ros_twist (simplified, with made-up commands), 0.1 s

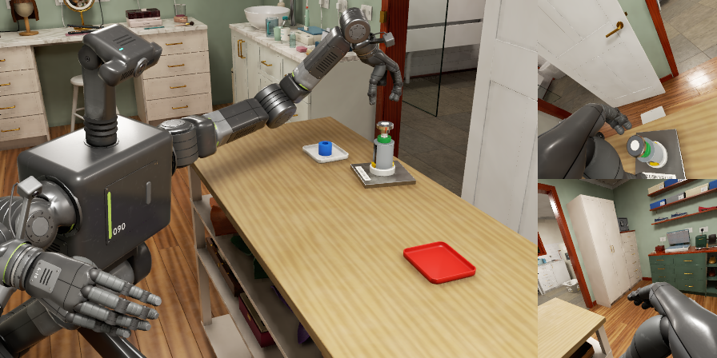R 391 -303 227, 50 65 -58, 87 -42 28, 96, tips 15 -12 123, 21 106 124, 4 106 125, -13 107 122, -28 104 102. L 409 675 249, 1 -7 -100, -43 -90 6, 65, tips 15 -7 124, 24 -87 126, 6 -87 125, -10 -40 66, -21 -39 60. Base. Camera 888 -785 699, -46 79 -41, 87 49 -2

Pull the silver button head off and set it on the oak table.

right_twist: {linear: {x: 0.000, y: 0.000, z: 0.000}, angular: {x: 0.00, y: 0.00, z: 0.00}}
right_gripper: {position: 0.096}
right_thumb: {thumb_x: 0.000, thumb_y: 0.000, thumb_z: 0.000}
right_index: {index_x: 0.000, index_y: 0.000, index_z: 0.000}
right_middle: {middle_x: 0.000, middle_y: 0.000, middle_z: 0.000}
right_ring: {ring_x: 0.000, ring_y: 0.000, ring_z: 0.000}
right_little: {little_x: 0.000, little_y: 0.000, little_z: 0.000}
left_twist: {linear: {x: -0.012, y: 0.090, z: -0.055}, angular: {x: 0.10, y: 0.03, z: 0.08}}
left_gripper: {position: 0.065}
left_thumb: {thumb_x: 0.000, thumb_y: 0.000, thumb_z: 0.000}
left_index: {index_x: 0.000, index_y: 0.000, index_z: 0.000}
left_middle: {middle_x: 0.000, middle_y: 0.000, middle_z: 0.000}
left_ring: {ring_x: 0.000, ring_y: 0.000, ring_z: 0.000}
left_little: {little_x: 0.000, little_y: 0.000, little_z: 0.000}
cmd_vel: {linear: {x: 0.000, y: 0.000}, angular: {z: 0.00}}
